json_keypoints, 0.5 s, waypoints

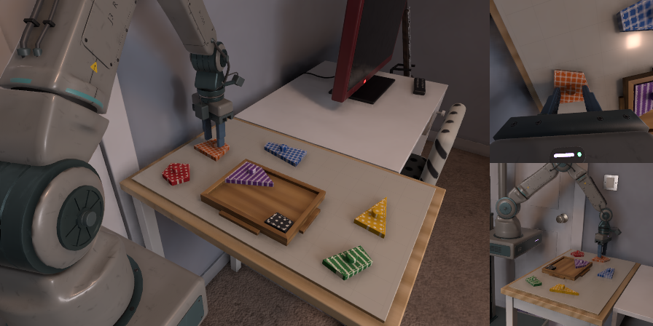R 575 135 45, 0 0 -100, -27 -96 0, 42. Camera -45 -314 501, 71 40 -58, 49 -87 0
{"arm": {"points": [574.7, 134.5, 165.2, 583.6, 164.7, 45.3, 566.6, 104.7, 45.1]}}

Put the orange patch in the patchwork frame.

{"arm": {"points": [574.8, 134.4, 152.4, 580.1, 152.0, 32.4, 570.4, 117.5, 32.3]}}
